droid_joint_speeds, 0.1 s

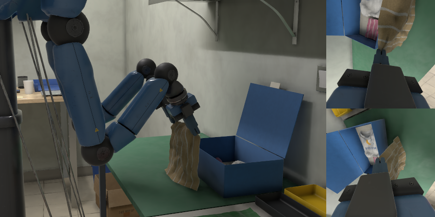R joints -11 6 133 -2 -110 101, 492 -142 1014, 48 6 -87, -88 2 -48, 2. L joints -23 9 128 -7 -110 -70, 493 70 1011, 46 -8 -88, -89 -4 -46, 2. Torso joints 687. Base. Camera -41 -1387 1334, 31 93 -18, 95 -32 0

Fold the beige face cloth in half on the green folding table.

[-0.32, 0.16, -0.06, -0.18, -0.06, 0.21, 1.00, 0.40, -0.02, 0.18, 0.26, -0.05, -0.19, 1.00, 0.000, 0.000, 0.000, 0.00]
